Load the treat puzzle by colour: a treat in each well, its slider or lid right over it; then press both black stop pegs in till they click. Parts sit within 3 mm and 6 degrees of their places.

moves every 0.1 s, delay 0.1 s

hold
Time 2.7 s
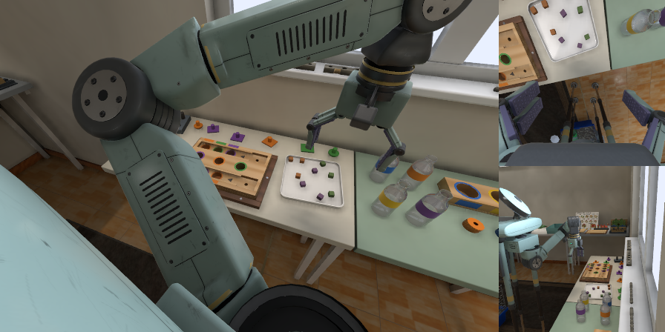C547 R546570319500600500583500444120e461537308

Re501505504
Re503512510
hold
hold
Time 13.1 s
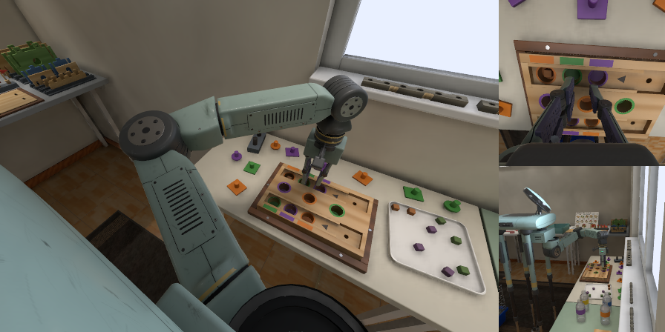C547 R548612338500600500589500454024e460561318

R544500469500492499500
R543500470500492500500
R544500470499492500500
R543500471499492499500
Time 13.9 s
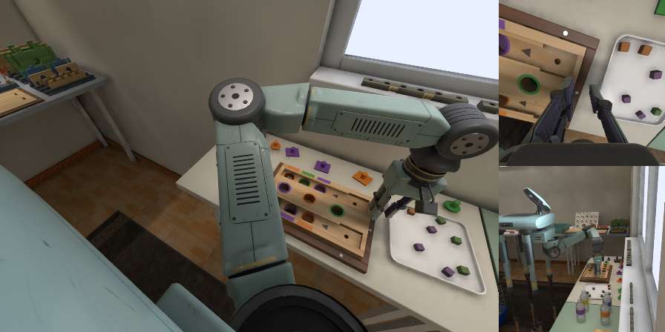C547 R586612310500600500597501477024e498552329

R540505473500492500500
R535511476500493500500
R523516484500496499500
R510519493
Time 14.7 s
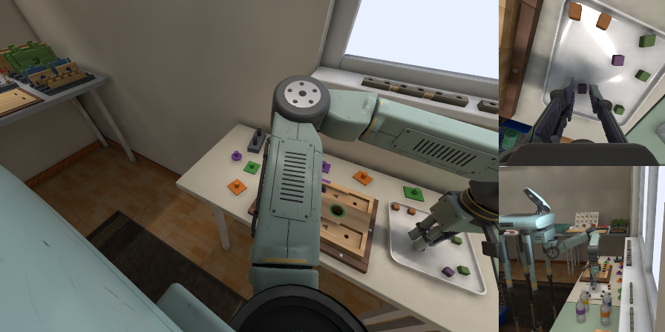C547 R606620296500600500600500490024e521551328

R500501500
R500507500500501500500
R500512501
R500510500
R500505500500501500489
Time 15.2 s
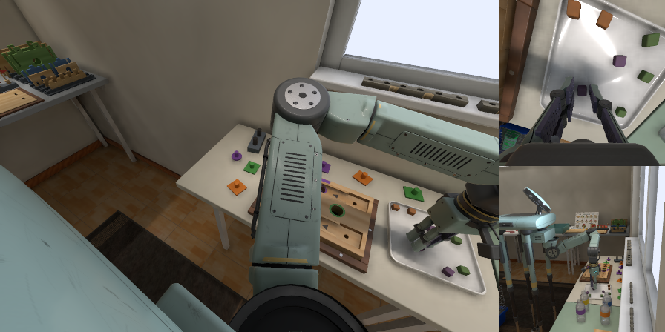C547 R606623296500600500599500489024e522553328

R500502500
R500502500
hold
R500501500
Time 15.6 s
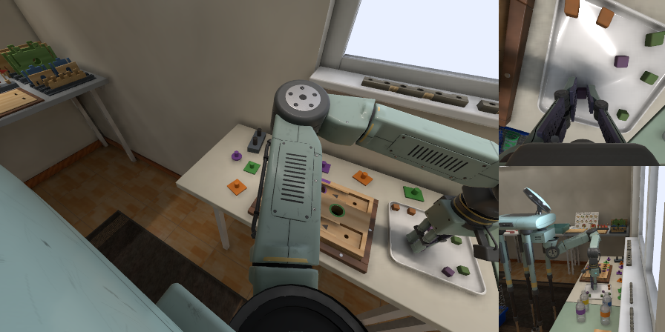C547 R606624296500600500599500488015e522553328

hold
R500501500500500500497
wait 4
R500494500
R500486500
R498476501
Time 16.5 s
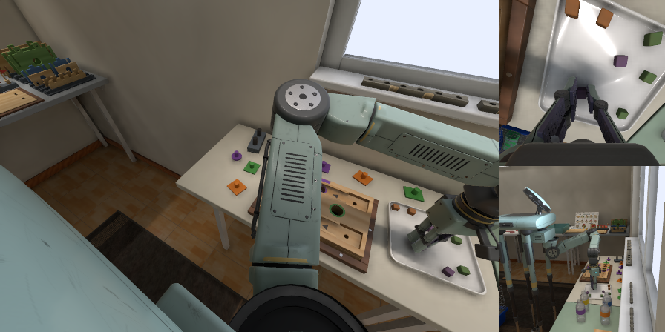C547 R606622296500600500599500488015e522553328

R495469503e492496500
R485464508e482502503
R474464514499501500500
R463475519500505500500
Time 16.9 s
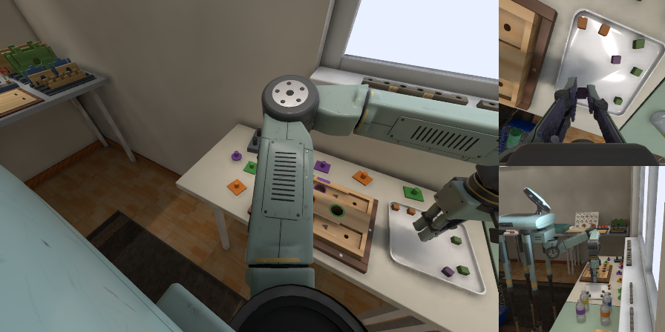C547 R601608298500600500599500488015e518551328

R457488522500508501500
R453497525500509501500
R453500526500508501500e448504494
R454500525500507501500e449501490
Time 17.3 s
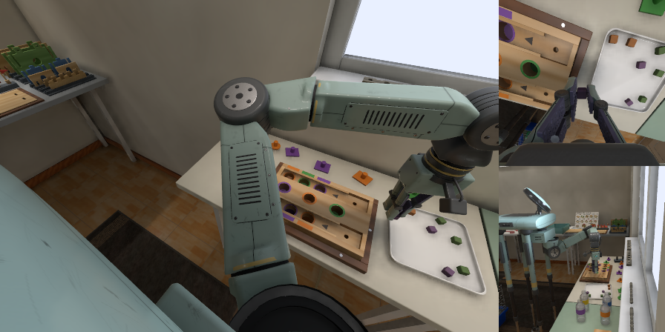C547 R583604309500600500597500477015e498552329

R453500524500507501500
R452501525500507500500
R453501525500507500500
R453500525500507501500
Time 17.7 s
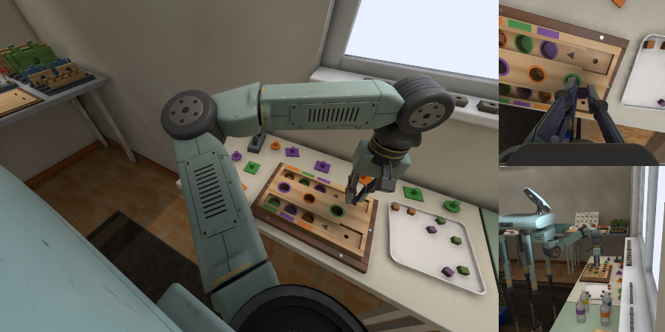C547 R563604320501600500594499467015e476556324

R453500524500507501500e460505478
R453500525500507501500e460499474
R453501524500507501500e464492471
R454506524501507501500e468498473
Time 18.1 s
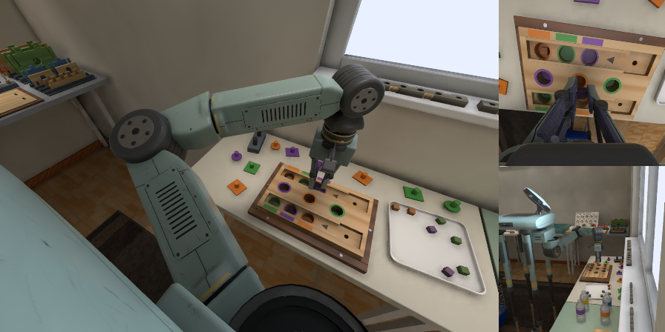C547 R543604331501600500590499457015e457559315

R460512521501507501500e473510479
R472522515e482518488
R485528508e488516493
R494525503500500500500
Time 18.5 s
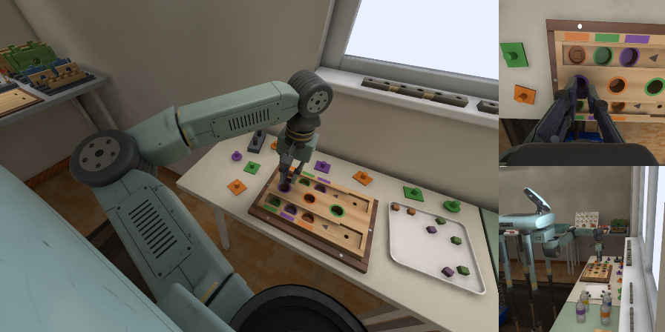C547 R528611339500600500587500450015e445563306

R499517501
R501508500
hold
R500500500
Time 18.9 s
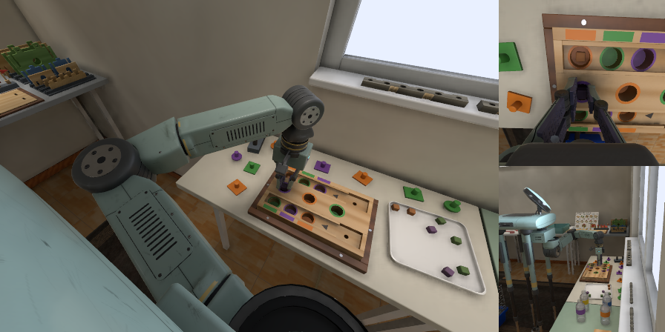C547 R527617339500600500587500450015e443567306

hold
R500500500500500500509
R500500500
hold
hold
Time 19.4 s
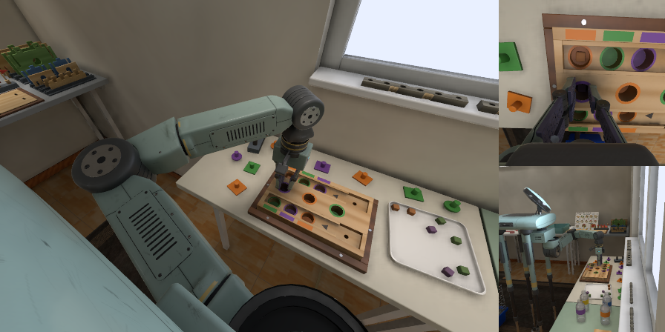C547 R527617340500600500587500450020e443567306

hold
hold
R502492499
R508485497
R525487491500497500500
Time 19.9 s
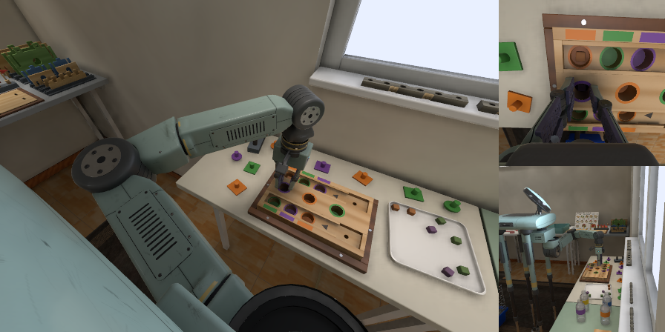C547 R527616339500600500587500450024e444566306

R542494486500494500500
R552499482500493500500
R554500481500493500500
R554500481500493500500
